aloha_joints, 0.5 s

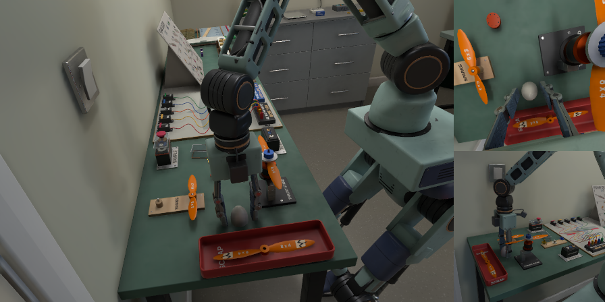R joints 19 36 41 110 -32 47 133, 476 107 23, -1 0 -100, -100 5 1, 54. Torso joints 332. Camera 567 540 494, -15 -81 -57, -97 23 -8
[0.331, 0.624, 0.717, 1.917, -0.552, 0.815, 2.313, 0.39, 0.332]

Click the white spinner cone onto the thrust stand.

[0.331, 0.625, 0.717, 1.917, -0.551, 0.815, 2.311, 0.20, 0.332]
